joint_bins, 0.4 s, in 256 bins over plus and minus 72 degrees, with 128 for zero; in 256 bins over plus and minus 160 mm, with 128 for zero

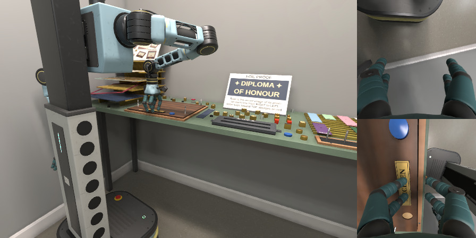R joints 88 30 -116 131 -110 71 94, 276 -69 837, 1 0 -100, -98 -18 -1, 35, tips 19 -26 131, 19 25 131, -19 26 131, -19 -25 131. L joints -34 42 -44 68 25 -24 34, -41 358 479, -19 0 -98, -98 0 19, 112, tips 19 66 131, 19 -66 131, -19 -66 131, -19 66 131. Torso joints 700. Base. Camera -405 -775 1074, 76 59 -29, 62 -79 2

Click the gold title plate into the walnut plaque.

127 128 127 127 127 128 128 80 128 128 128 128 128 128 128 128 128 128 128 129 128 128 128 128 128 128 128 255 128 128 128 128 128 128 128 128 128 128 128 128 128 128 128 128
